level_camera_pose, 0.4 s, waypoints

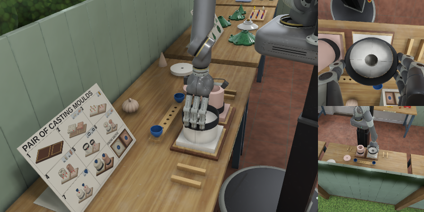R 121 653 950, 0 100 0, -39 0 -92, 143, tips 0 -83 177, 30 79 179, 0 83 178, -30 78 180. Base. Camera 1619, -4 54 84, 100 7 0
R530663488500600500461500408143t500500500i500500500m500500500r500500500 B500500500

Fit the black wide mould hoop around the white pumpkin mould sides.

R530666487500600499461499408128t500513503i500495501m500486503r500495501
